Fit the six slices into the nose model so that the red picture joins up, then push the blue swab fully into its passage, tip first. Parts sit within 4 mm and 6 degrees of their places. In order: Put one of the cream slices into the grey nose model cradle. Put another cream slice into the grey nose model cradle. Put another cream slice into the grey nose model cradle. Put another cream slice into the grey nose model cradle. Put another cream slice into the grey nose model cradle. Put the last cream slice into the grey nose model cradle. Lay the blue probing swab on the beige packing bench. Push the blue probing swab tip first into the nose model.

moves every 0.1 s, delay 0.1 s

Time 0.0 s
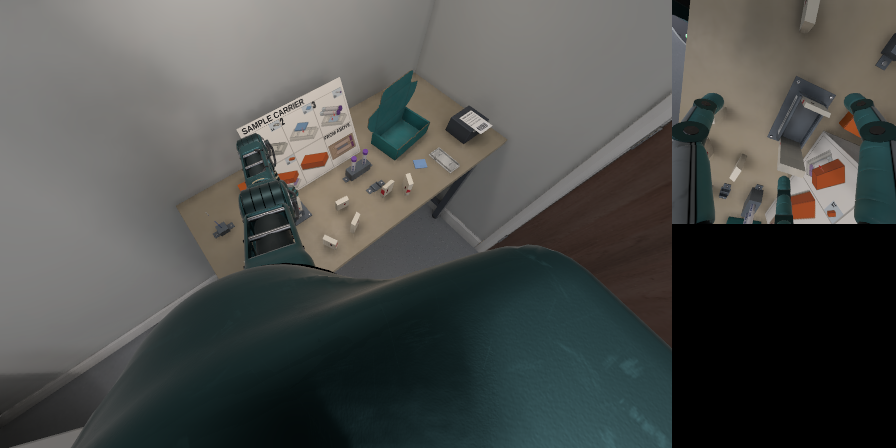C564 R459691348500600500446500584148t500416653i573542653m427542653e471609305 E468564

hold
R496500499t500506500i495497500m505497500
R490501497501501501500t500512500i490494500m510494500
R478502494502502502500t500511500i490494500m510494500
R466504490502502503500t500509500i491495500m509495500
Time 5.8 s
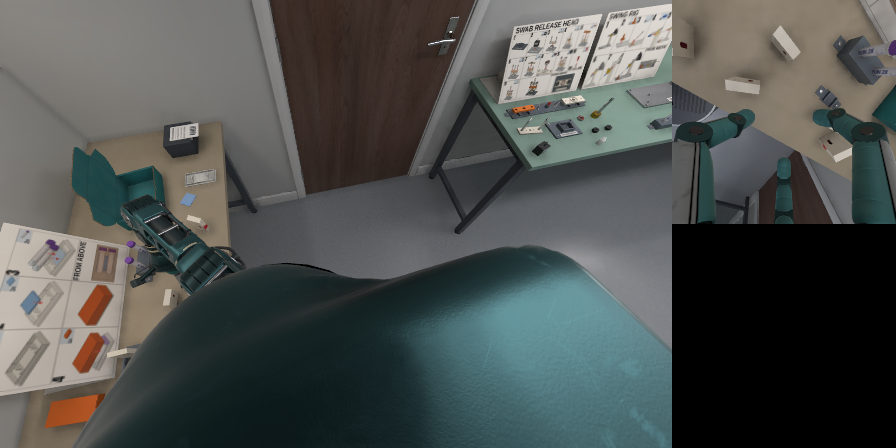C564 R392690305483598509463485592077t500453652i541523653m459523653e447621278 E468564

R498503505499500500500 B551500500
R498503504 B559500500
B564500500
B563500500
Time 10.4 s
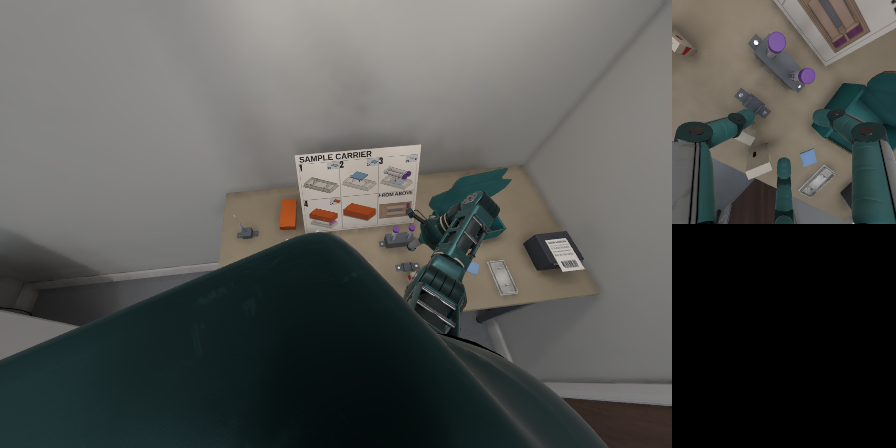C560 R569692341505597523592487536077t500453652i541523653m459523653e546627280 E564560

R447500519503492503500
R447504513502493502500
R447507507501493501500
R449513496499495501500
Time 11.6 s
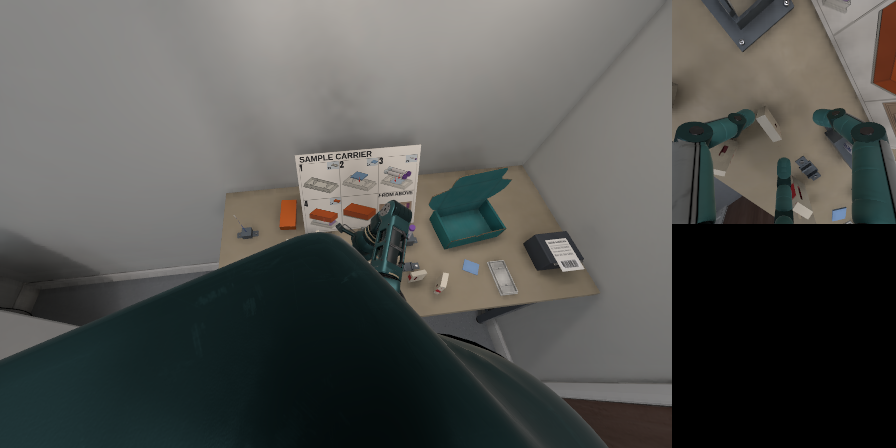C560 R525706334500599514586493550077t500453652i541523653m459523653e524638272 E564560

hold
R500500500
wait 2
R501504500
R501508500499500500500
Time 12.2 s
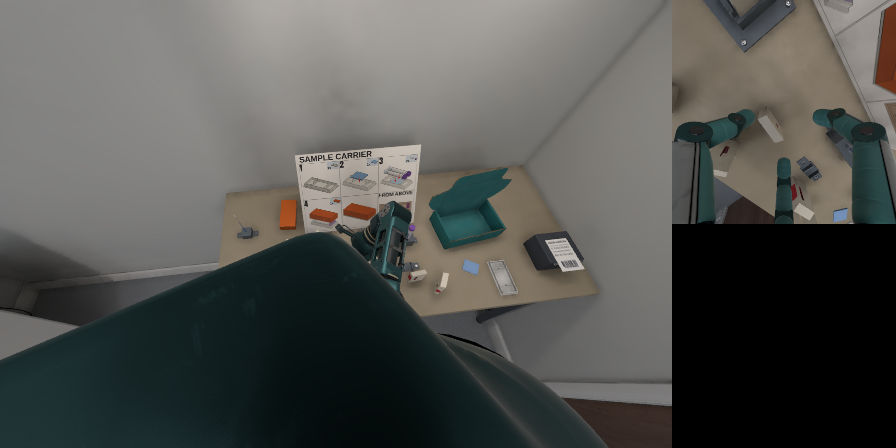C560 R525706334500599514586493550077t500453652i541523653m459523653e524638272 E564560

R501513500
R501516500t500503500i497498500m503498500
R501517500500501499500t500508500i493496500m507496500
R501516500t500512500i489494500m511494500
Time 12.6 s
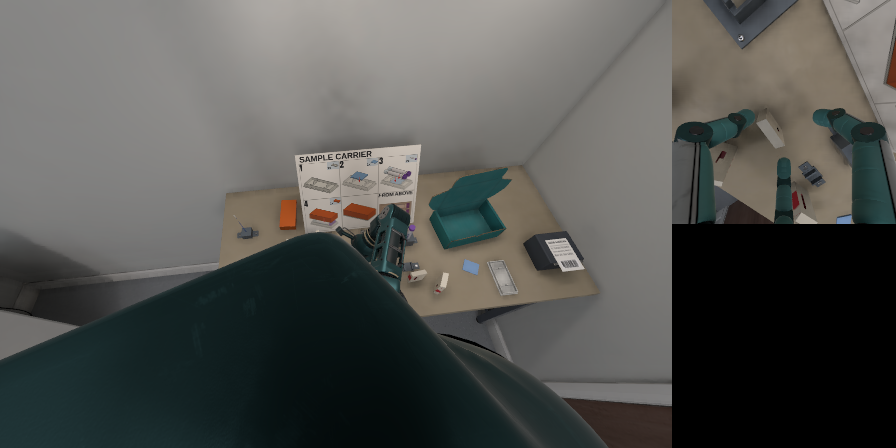C560 R525712334500599513586493550075t500454653i540523653m460523653e525637274 E564560

R500512500500500500500t500512500i489494500m511494500
R500508499t500503500i496498499m504498499
R500504500t500505498i493496497m508495497
Rt500509497i489494496m513492495
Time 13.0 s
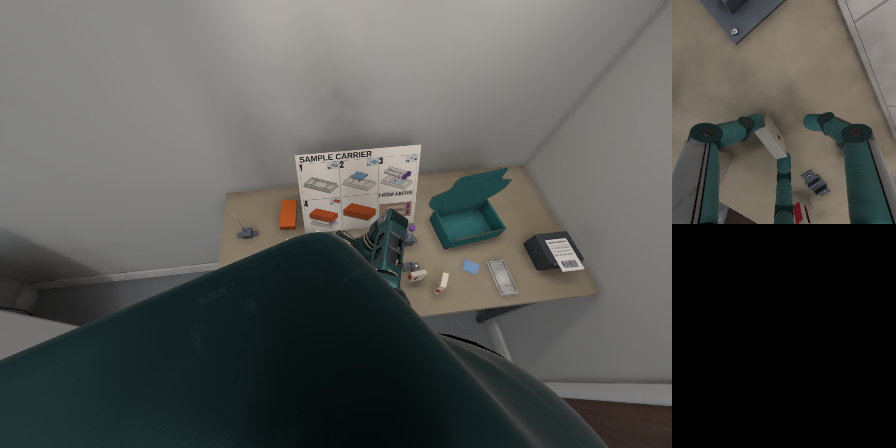C560 R525716334500599513586493550055t500464653i530517653m468518653e525636275 E564560

Rt500512497i488493496m514492496
Rt500512497i491495497m514492496
R500499500t500513497m514492496
R500495500
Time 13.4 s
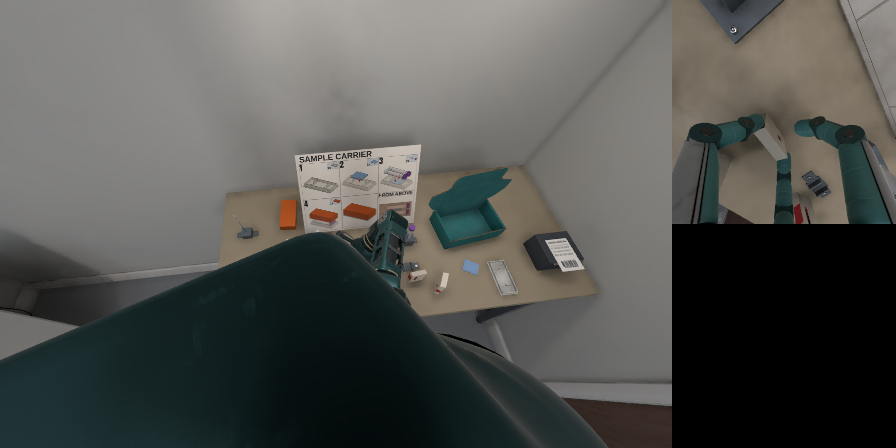C560 R525716334500599513586493550044t500465652i518510648m469518652e525636275 E564560

R500490500500501500500t500512497m515491495
R497483501500503500500
R494478501499506499500
R488477501498511499500
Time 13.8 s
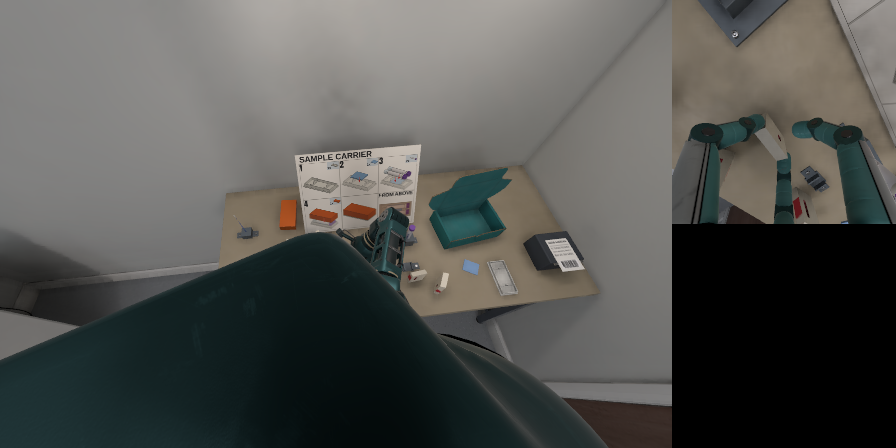C560 R525711335501599513588493547044t500465652i517510648m469518652e524637273 E564560

R484479502497515499500
R480481502497517498500
R479482502497519498500
R478483500497519498500
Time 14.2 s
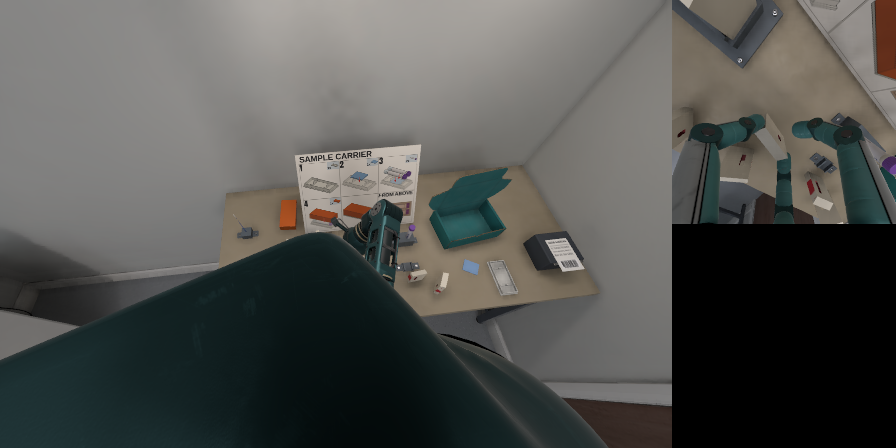C560 R519703335505599509595492531044t500465652i517510648m469518652e521639271 E564560

R477482499497519499500
R476481498498519499500
R475481497498519499500
R474482495498519498500
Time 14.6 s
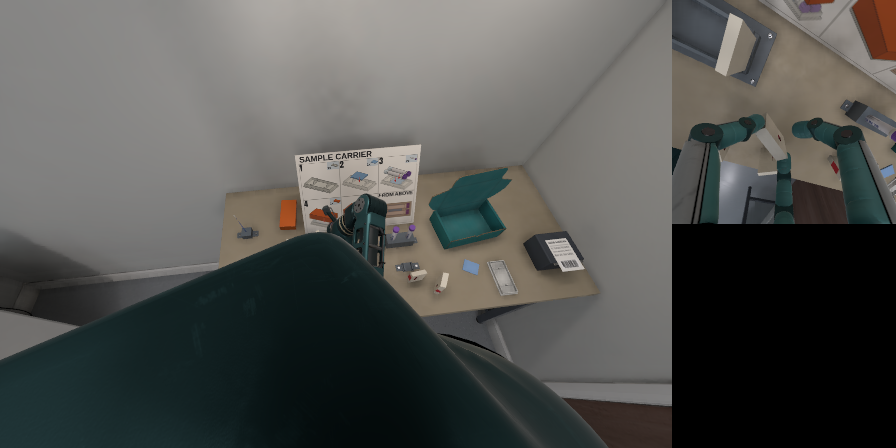C560 R508695334510600503600490500044t500465652i517510648m469518652e516641267 E564560

R474482495498519498500
R473483494499519499500
R472485495500519499500
R472490498501519499500
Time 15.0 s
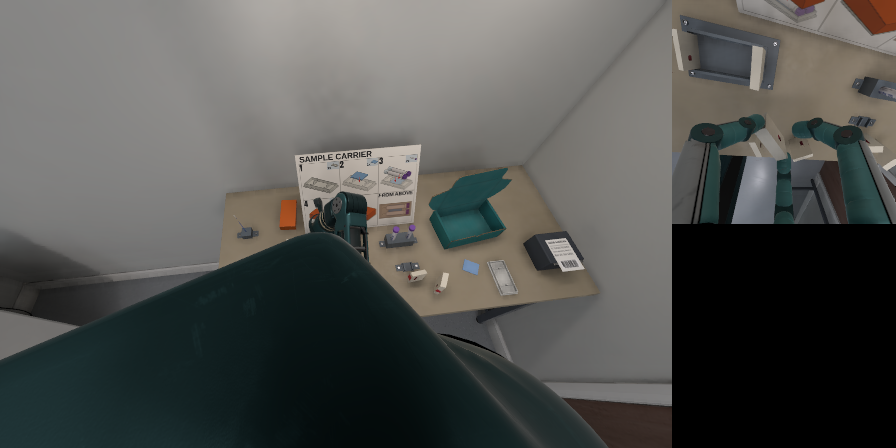C560 R497687332512599497596488473044t500465652i517510648m469518652e512642264 E564560

R472494502502519499500
R472500507503519499500
R472505512504519500500
R472511516504518500500
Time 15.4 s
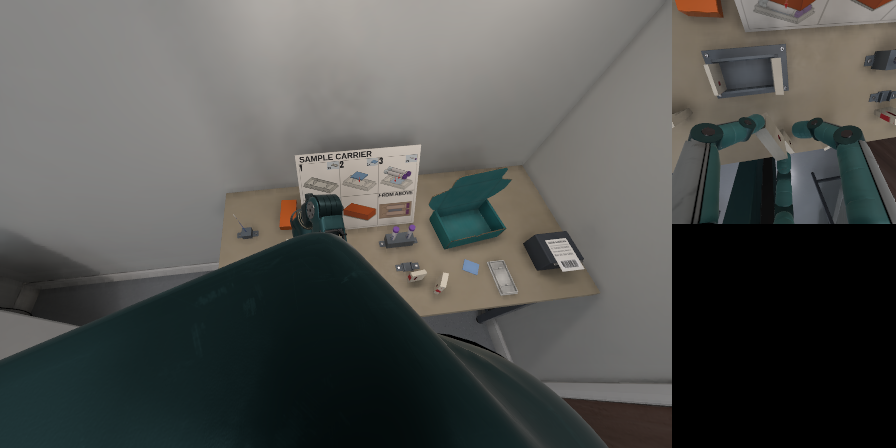C560 R485686334513599497584487448044t500465652i517510648m469518652e507641264 E564560

R472514519504518500500
R474516520505518499500
R476516519505516499500
R483512514504511500500
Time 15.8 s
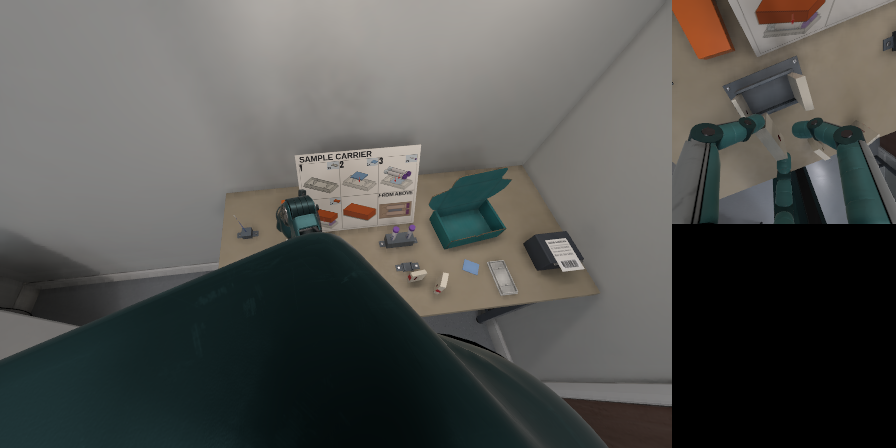C560 R474692342514599499567490427044t500465652i517510648m469518652e501639268 E564560

R490507508503507500500
R495504504
R498502502501502500500
hold
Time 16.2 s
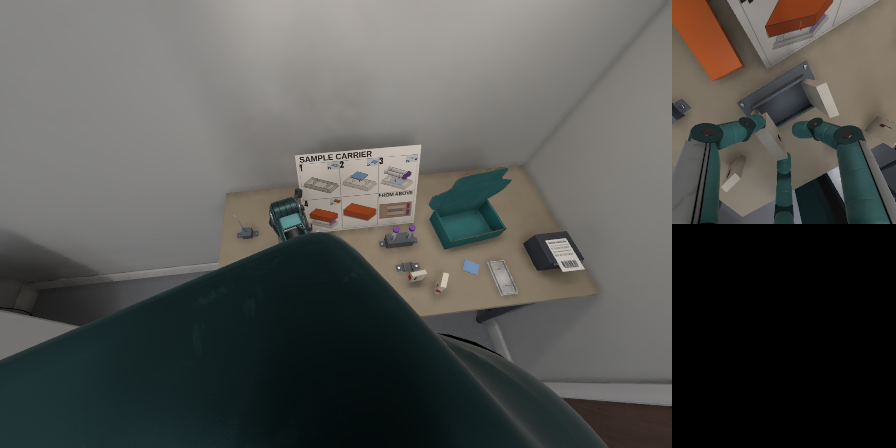C560 R470695345514599501560492421044t500465652i517510648m469518652e499638270 E564560

hold
hold
R500506500
R499511500
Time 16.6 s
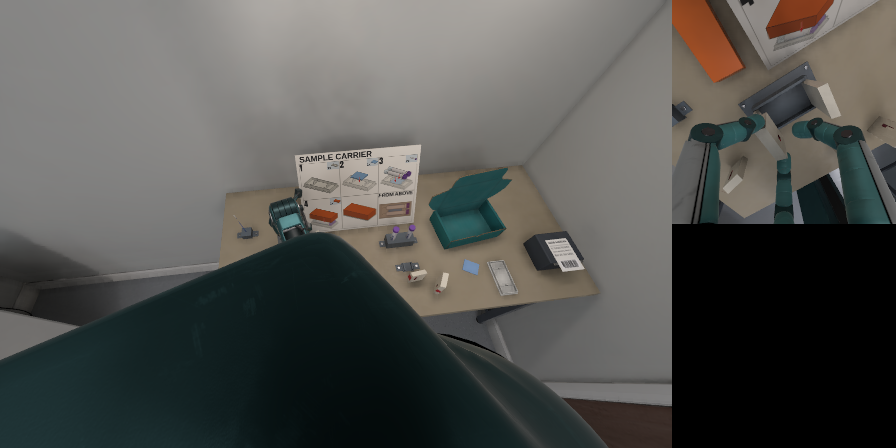C560 R470696345514599501560493420044t500465652i517510648m469518652e499638270 E564560

R498516500499500501500
R498519500
R499520501
R498518500
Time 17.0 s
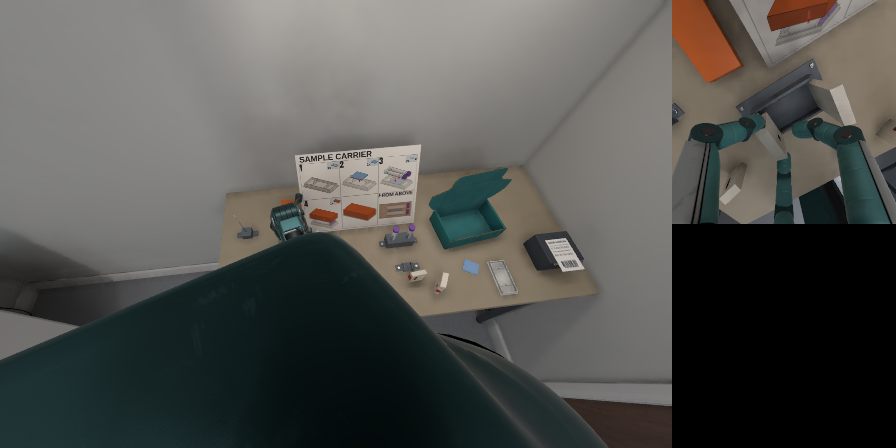C560 R469703345513599500560492420044t500465652i517510648m469518652e498637271 E564560

R498514500
R499510499
R499507500
R498505500
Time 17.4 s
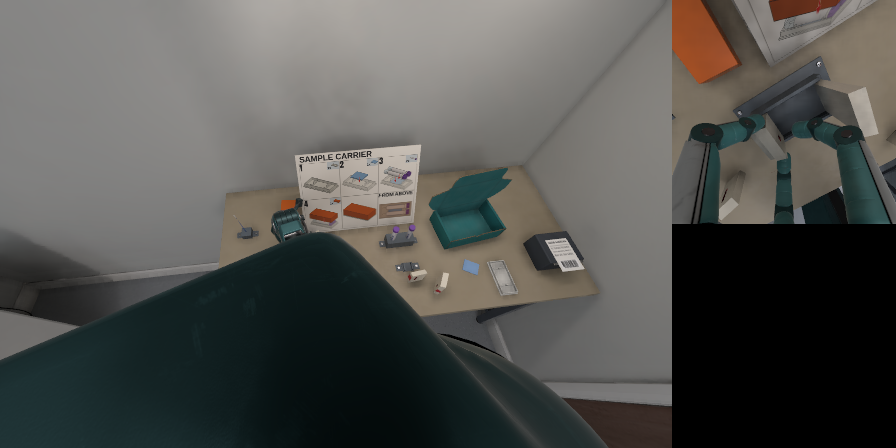C560 R468708345513599500560492420044t500465652i517510648m469518652e498636272 E564560

R498503500
R498502500
hold
hold
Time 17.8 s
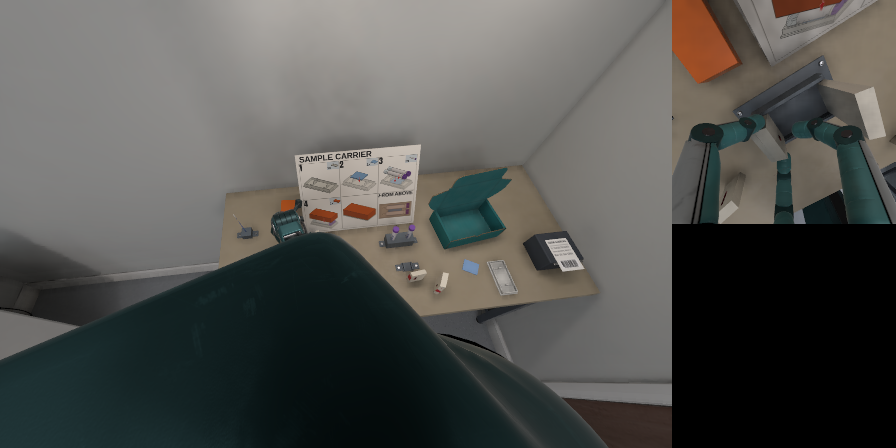C560 R468709345513599501560493420043t500465652i517510648m469518652e497636272 E564560

R499500501
hold
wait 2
Rt500509497m513493496
R499501500t500504499m506497499
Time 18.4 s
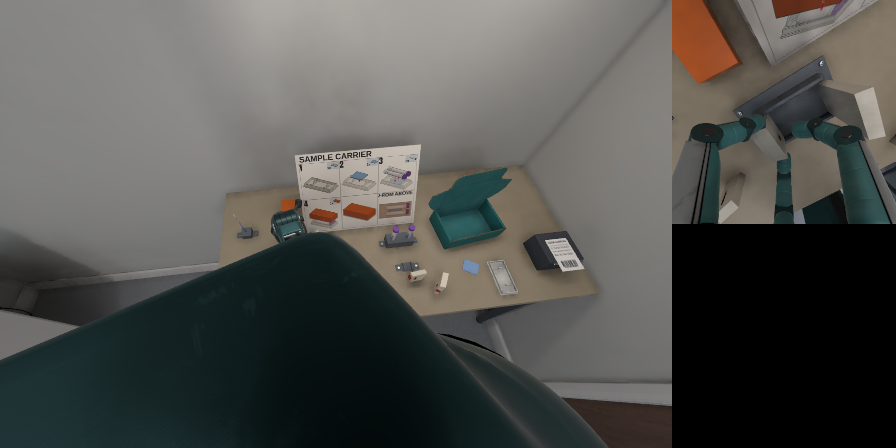C560 R468709345513599500560493420044t500465652i517510648m469518652e497636272 E564560

Rt500499500m499500500
Rt500499500i501501500
R498502500t500498500i502501500m499501500
Rt500498500i503502500m499501500
Rt500496500i505503501m497502500
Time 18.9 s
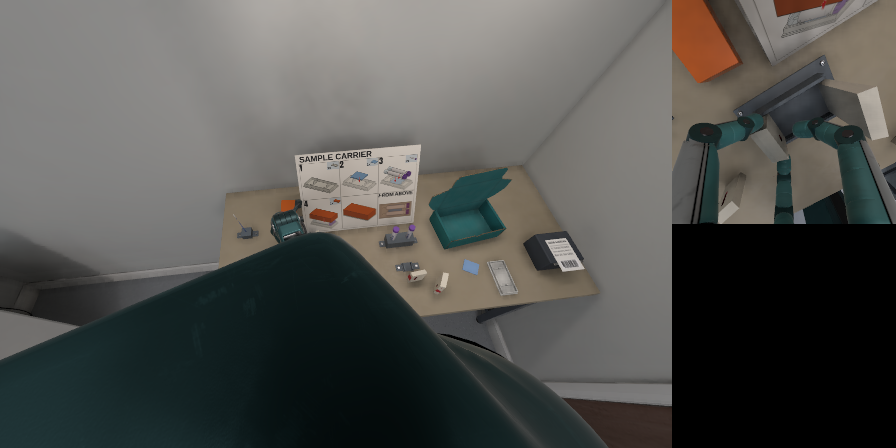C560 R468709345513599500560493420048t500463652i519511648m467519653e497636272 E564560

Rt500494500i513507503m495503500
Rt500497500i514508504
Ri512507503m499501500
Ri507504502m501499500
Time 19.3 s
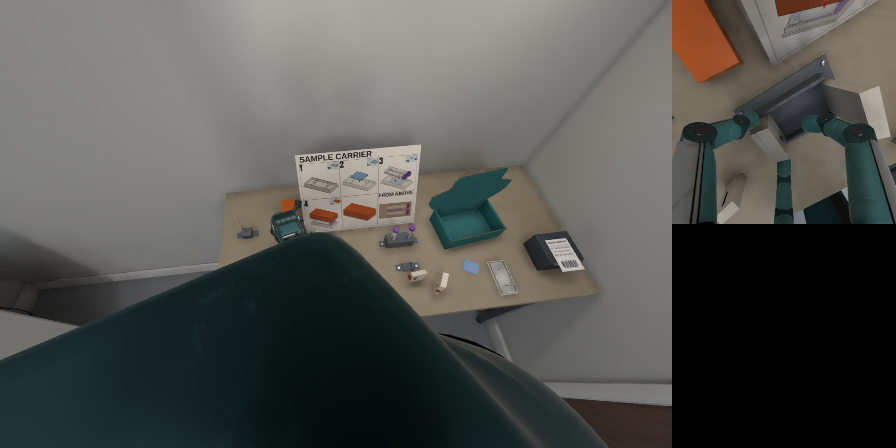C560 R468709345513599500560493420064t500459652i532518651m462522653e497636272 E564560

hold
hold
R500495500i501501500
R501489500t500497500i503502500m498501500
R500478501499501501500t500494500i506503500m495503500
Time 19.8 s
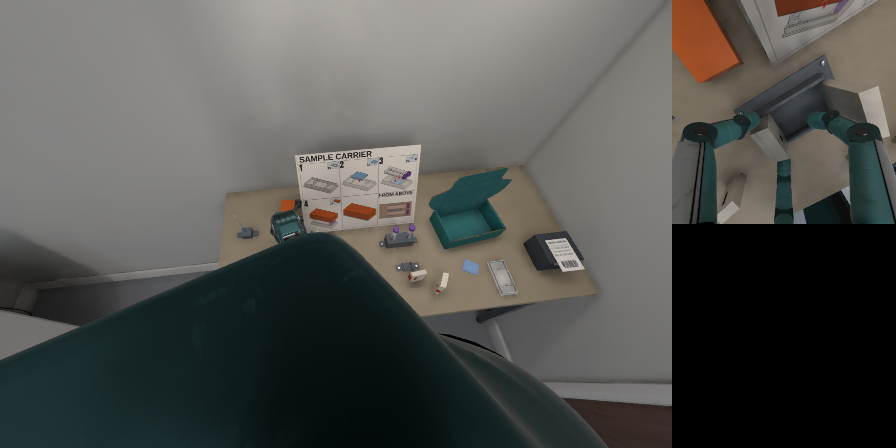C560 R468708345513599501560493420066t500459652i535520652m464521653e497636272 E564560

R502468503498501501500
R510462506497502502500
R521462508495503503500
R535470509495505504500
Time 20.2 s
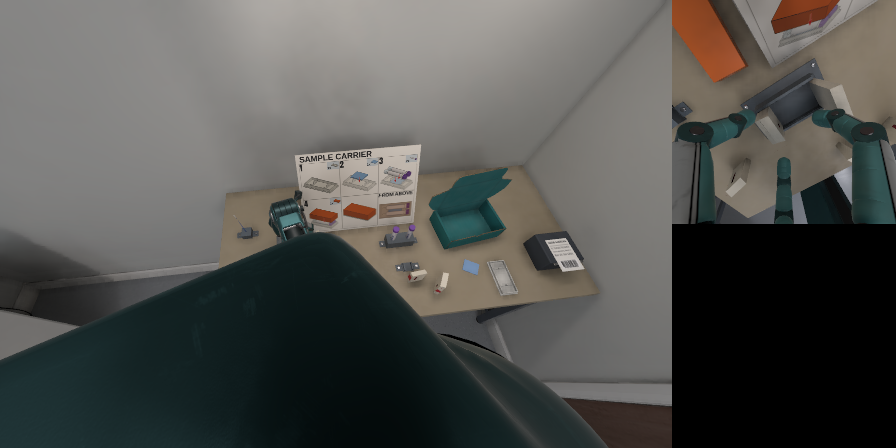C560 R470695347510599497558492419077t500453652i540523652m459524653e500636273 E564560

R546479509495505504500
R554489507496505503500
R557494504497504503500
R557498500498504503500
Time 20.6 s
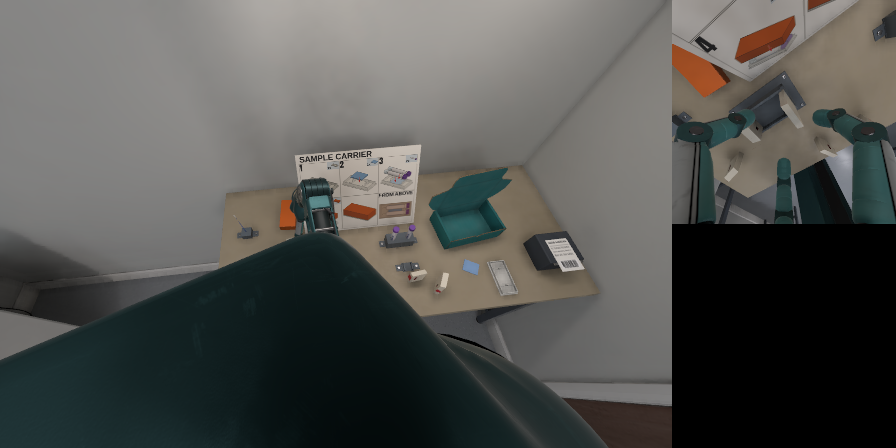C560 R489687350504599491553490416077t500453652i540523652m459524653e509636276 E564560

R556500497499505503500
R556502494499505503500
R557502492500505503500
R556502491500505503500
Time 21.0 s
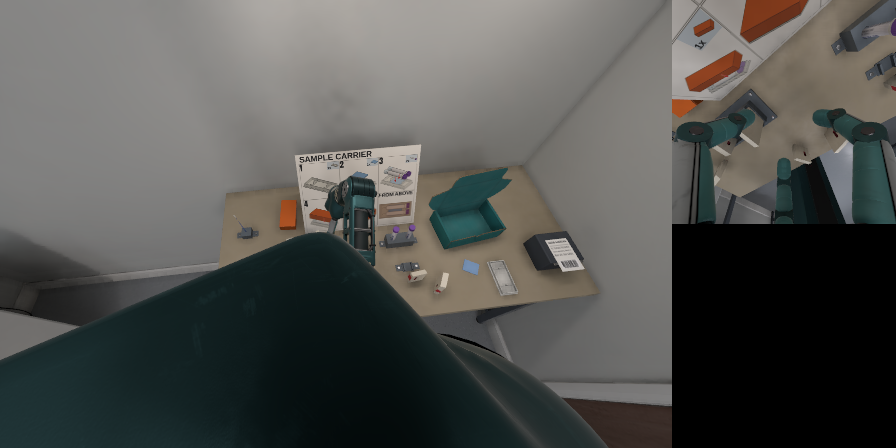C560 R513687349498599489548491413077t500453652i540523652m459524653e519637274 E564560

R555502489501506502500
R555502486501506502500
R555501484501506502500
R554502482501506502500
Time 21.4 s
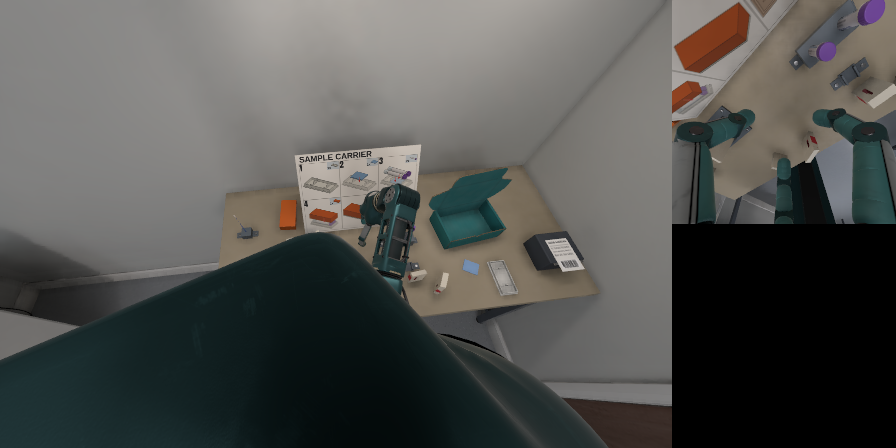C560 R536688344494599491541494409077t500453652i540523652m459524653e528638270 E564560

R553502480501506501500
R552503478502507501500
R551504477502507501500
R550506474502507501500
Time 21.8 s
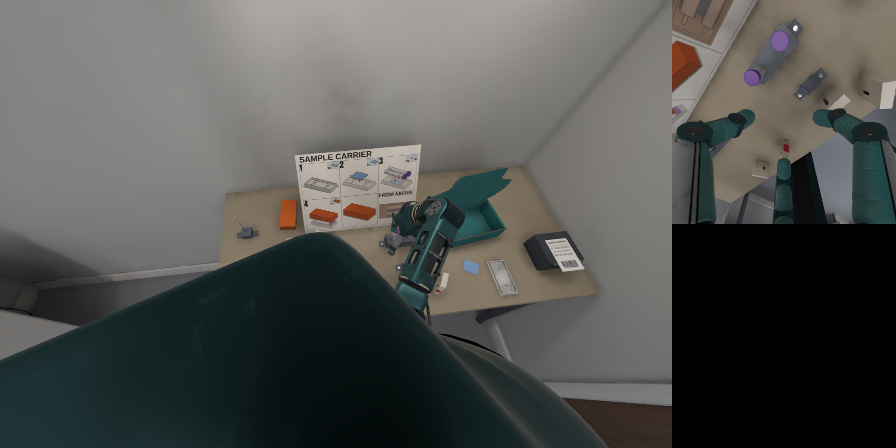C560 R558689335490599495532498405077t500453652i540523652m459524653e536638265 E564560

R549507473502507500500
R547511470503507500500
R545513469503507500500
R541516469503507500500
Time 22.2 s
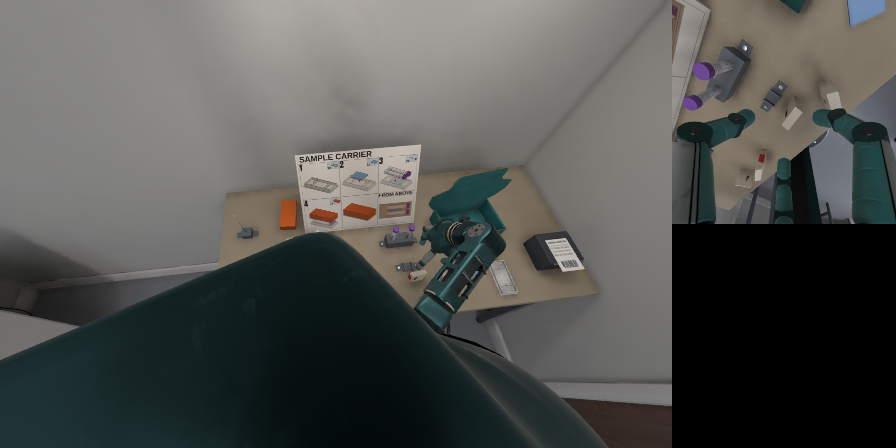C560 R579693324489599500522502402077t500453652i540523652m459524653e543638260 E564560

R537516472503507500500
R526514479502505499500
R515509487501503499500
R507505494
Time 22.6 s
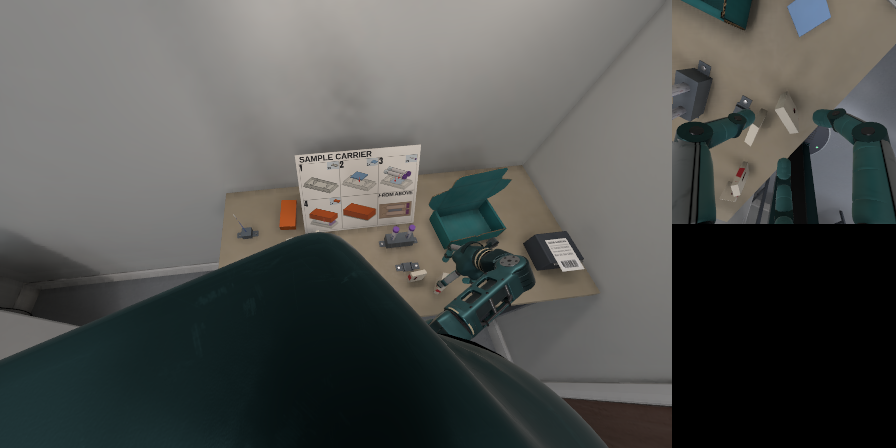C560 R592699314489599504514506401077t500453652i540523652m459524653e547638256 E564560

R503502497
R501501498
R500501499500501500500
hold
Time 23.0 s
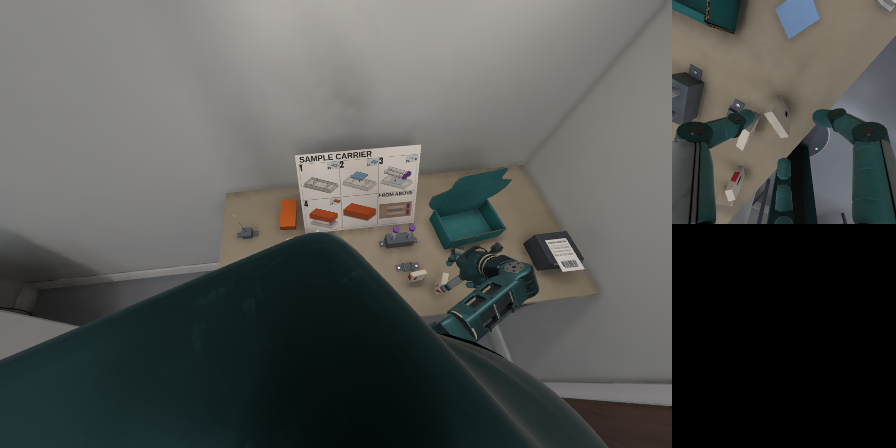C560 R594700312489599504513506401077t500453652i540523652m459524653e547638256 E564560

R500500500
hold
hold
R500503500
R501507500
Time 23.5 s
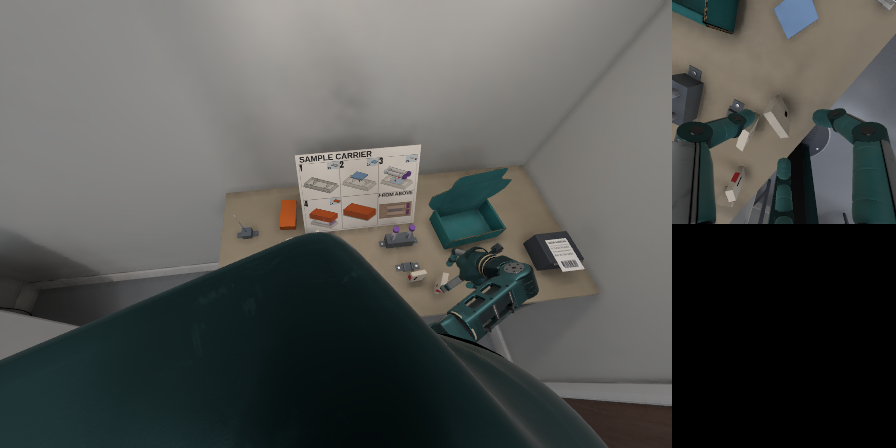C560 R594700312489599505512506401077t500453652i540523652m459524653e547638256 E564560

R501513500500499500500
R501517499t500503500i498499500m503499500
R501518499t500508500i493496500m507496500
R501515500t500512500i490494500m510494500
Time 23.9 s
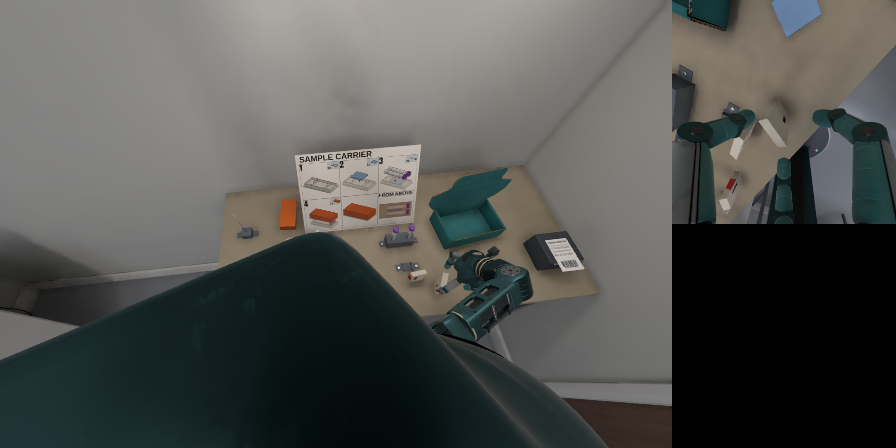C560 R594707312489599504513506401073t500456652i539522652m461522653e549637256 E564560

R500511500t500512500i490494500m511494500
R499508500t500502500i498499500m503498500
Rt500505499i494497499m507496498
R500502500t500509497i490494497m512493496
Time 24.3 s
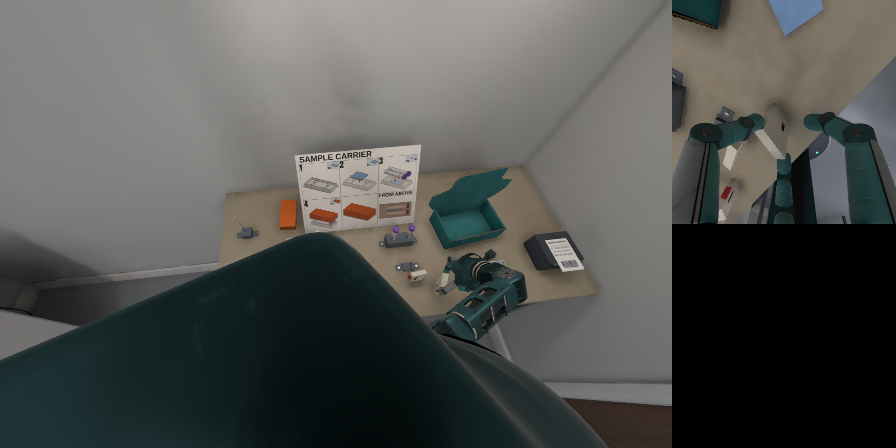C560 R594710312489599505513506401056t500463653i531518652m468519653e550636257 E564560

Rt500512497i487493496m514492495
hold
R500499500t500513497i493496498m515491496
R500495500i497498499m515491495
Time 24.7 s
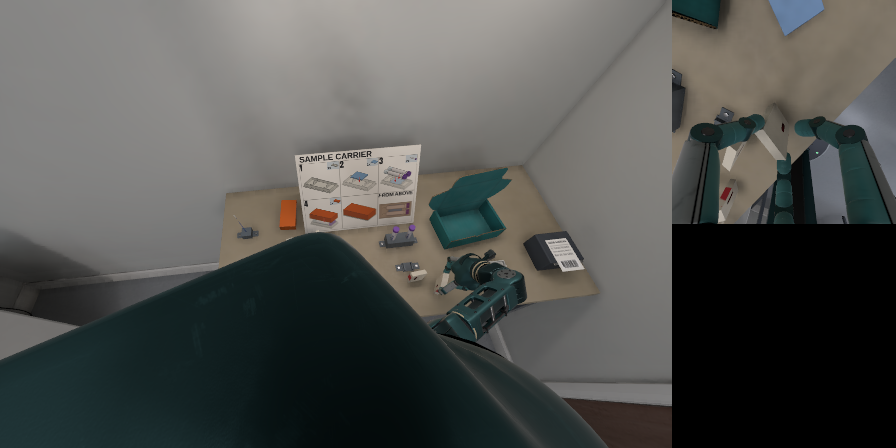C560 R594710312489599505513506401045t500465652i519511648m469518652e550636257 E564560

R500489501
R499476504500499500500
R497465508500497501500
R492458515500494502500
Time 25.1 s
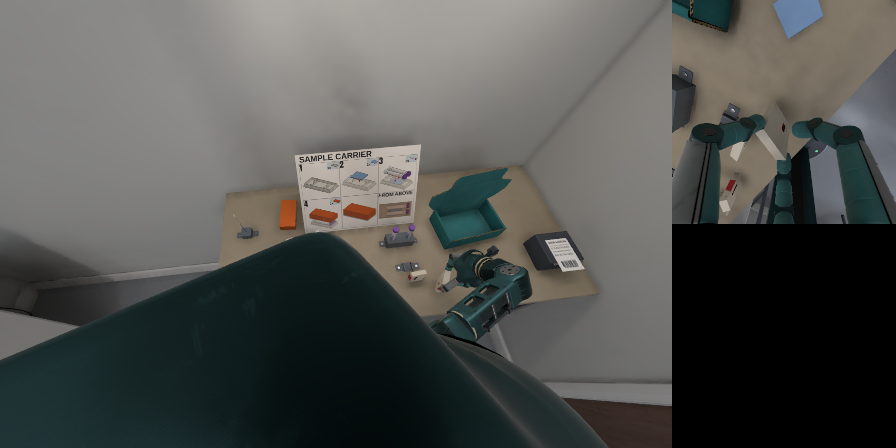C560 R593701314489599504515506401043t500466652i517510648m469518652e548637257 E564560

R486457521499492502500
R475462525499491503500
R466468526499491504500
R457476525500491504500
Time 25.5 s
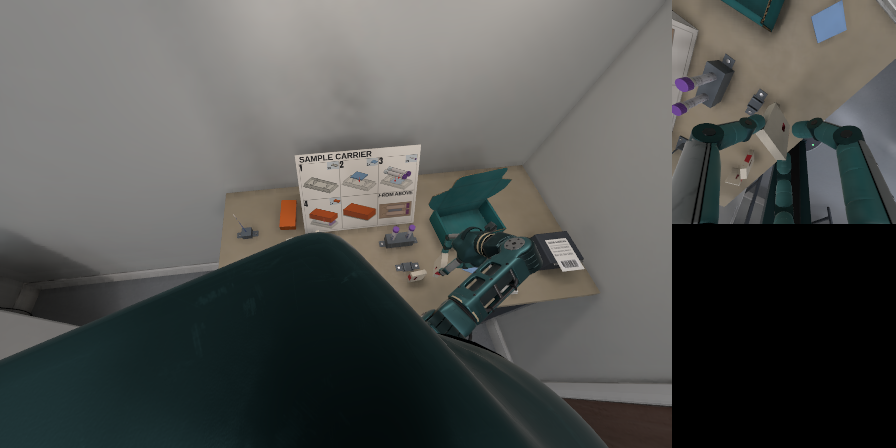C560 R583685323484599502527506404043t500466652i517510648m469518652e547635262 E564560

R452483524500491504500
R449491520500492504500
R448494518500493504500
R446496516500493504500
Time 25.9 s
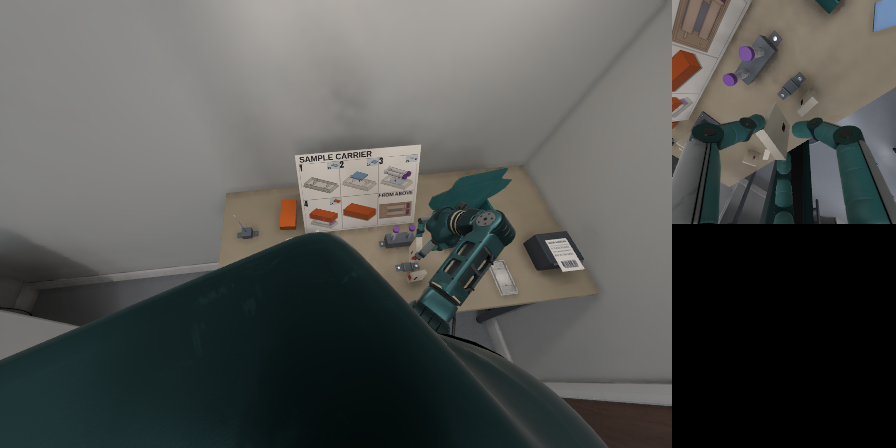C560 R563680332480598499537507408043t500466652i517510648m469518652e540637265 E564560

R446496516500493504500
R446497515500493504500
R445496514501494504500
R445495514501494503500
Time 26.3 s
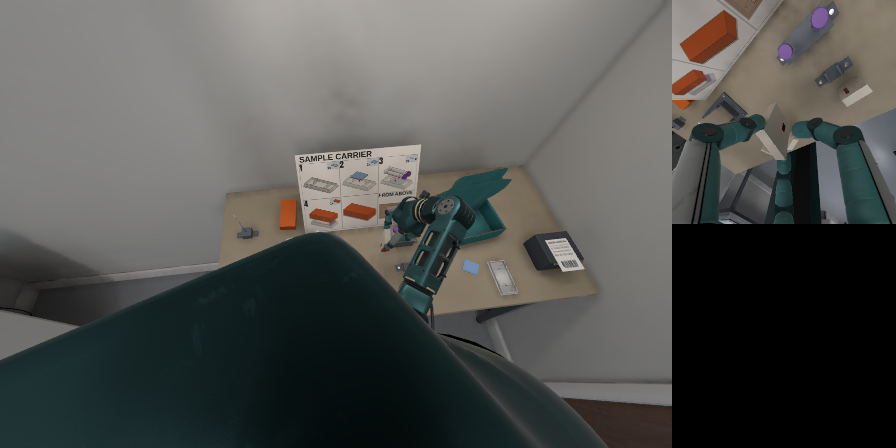C560 R539678338475597497546509412043t500466652i517510648m469518652e532639267 E564560

R445494514501494503500
R446494514501495503500
R446493513502495502500
R445494511502495502500
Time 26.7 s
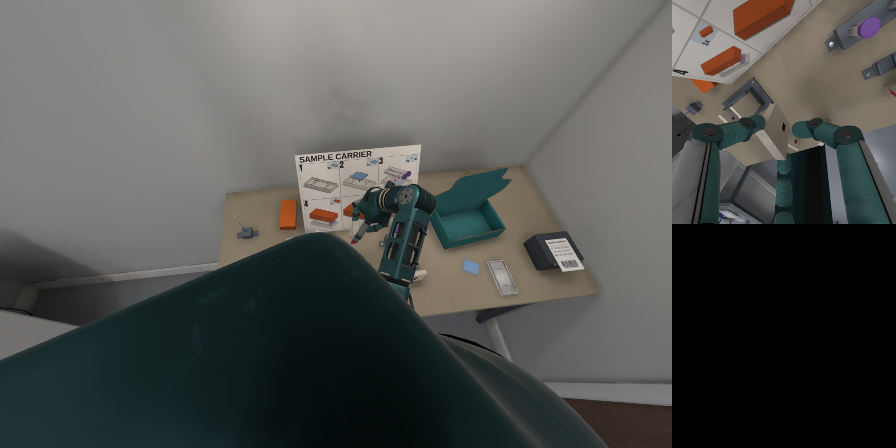C560 R516676344473596496553512416043t500466652i517510648m469518652e524639269 E564560

R444496509501495501500
R445502507501496499500
R449509505502497496500
R460521503502498493500
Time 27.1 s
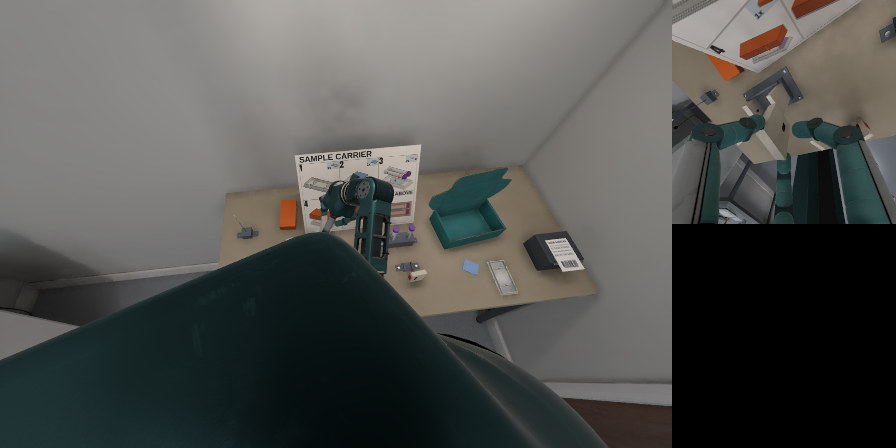C560 R494677347475597496558512419043t500466652i517510648m469518652e516639271 E564560

R473528501502499491500
R487526500501499492500
R497518500501500494500
R501510500501500496500
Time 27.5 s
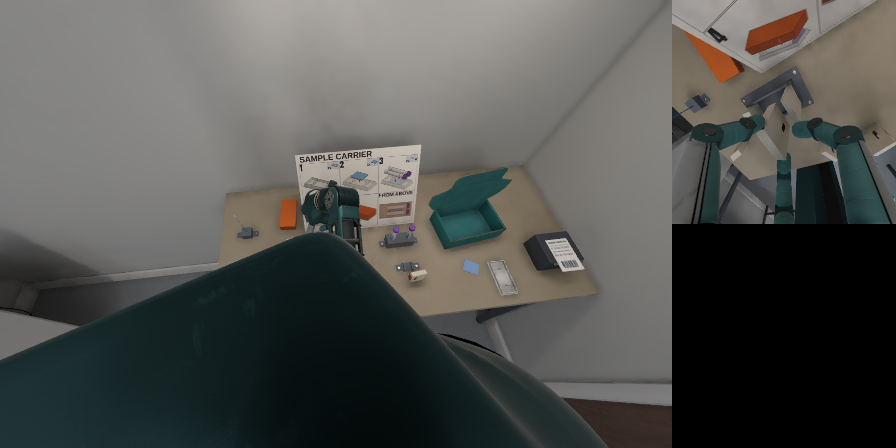C560 R487687347486599497560506420043t500466652i517510648m469518652e511639269 E564560

R501505499
R500502500
hold
hold
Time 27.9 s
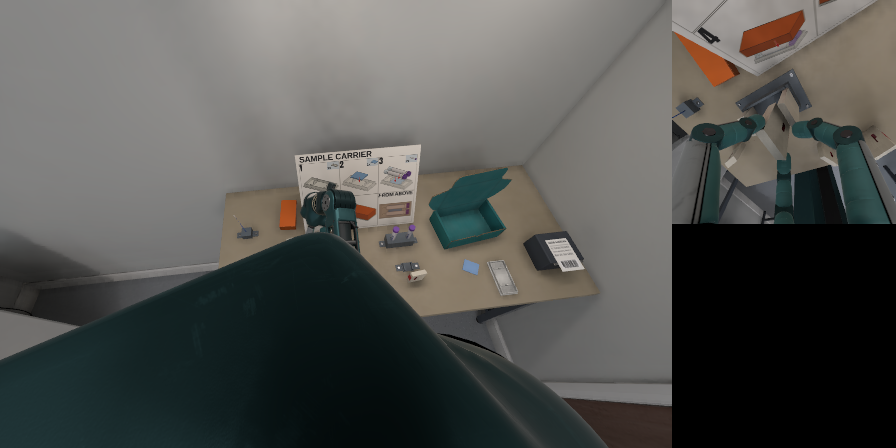C560 R487689347488599498560506420043t500466652i517510648m469518652e511640269 E564560

hold
R501505500
R501511500
R502517500501499499500
R502520500
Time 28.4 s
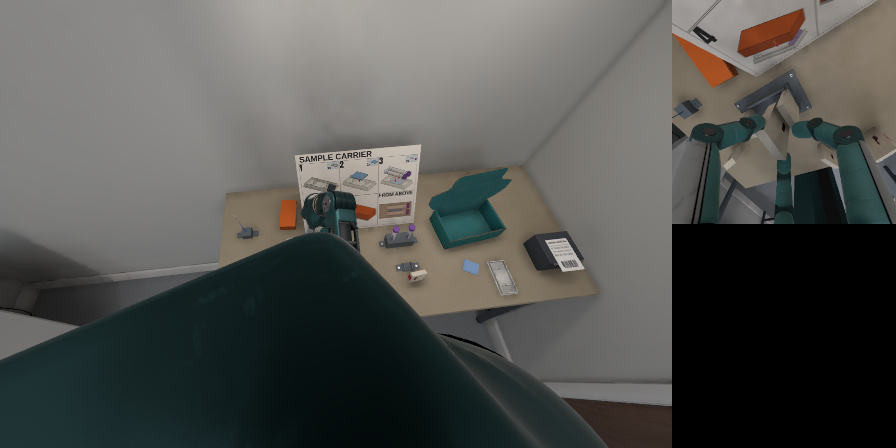C560 R487691347488599498560506420043t500466652i517510648m469518652e511640269 E564560

R502520500
R502518501
R501514501
R501511500500499500500
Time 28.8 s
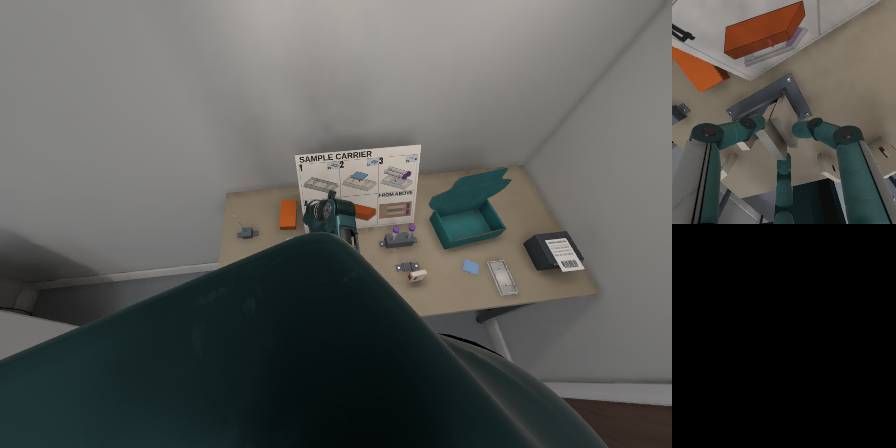C560 R488700347489599498561506421043t500466652i517510648m469518652e511640269 E564560

R502507499
R502505500
R502503500
R502502500
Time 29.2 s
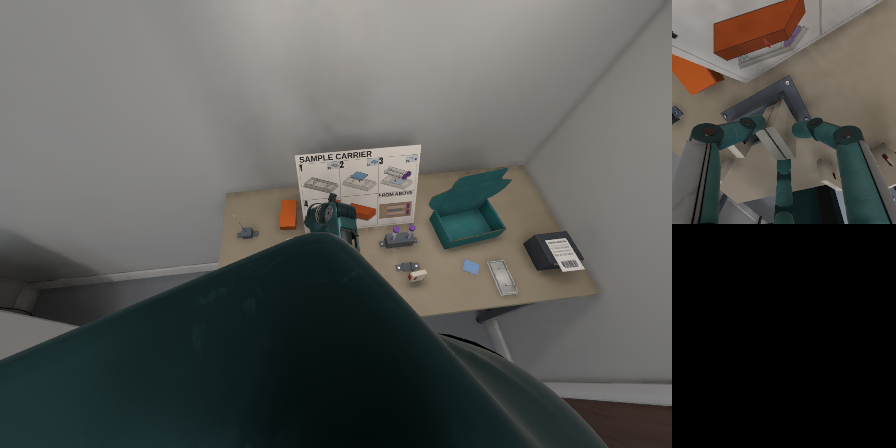C560 R488703348489599498562506422043t500466652i517510648m469518652e511639269 E564560

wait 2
Rt500509497m512494497
R501502499t500503499m504498499
Rt500499500m499500500
R501502500t500499500i501501500
